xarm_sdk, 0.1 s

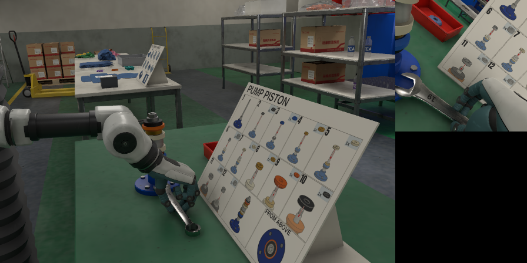R 482 -447 818, 3 6 -100, 100 0 3, 15, tips 16 32 124, 24 62 125, 6 61 125, -10 40 63, -21 39 57. Base. Camera 241 -1144 1209, 38 88 -29, 91 -40 -4
arm.set_servo_cartesian([482.1, -447.1, 817.9, 178.3, -3.3, 90.3])
arm.set_gripper_position(131)
arm.move_thumb(15.5, 31.6, 123.8)
arm.move_index(23.9, 61.6, 125.0)
arm.move_middle(5.8, 61.2, 124.8)
arm.move_ring(-9.6, 40.4, 62.8)
arm.move_little(-20.7, 38.9, 56.9)
base.move(0.0, 0.0, 0.0)

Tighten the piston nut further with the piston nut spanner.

arm.set_servo_cartesian([482.7, -453.8, 835.0, 178.2, -3.3, 90.3])
arm.set_gripper_position(0)
arm.move_thumb(17.3, 48.8, 118.2)
arm.move_index(22.6, 52.9, 122.1)
arm.move_middle(5.3, 53.7, 121.5)
arm.move_ring(-9.6, 40.4, 60.5)
arm.move_little(-20.2, 39.9, 54.7)
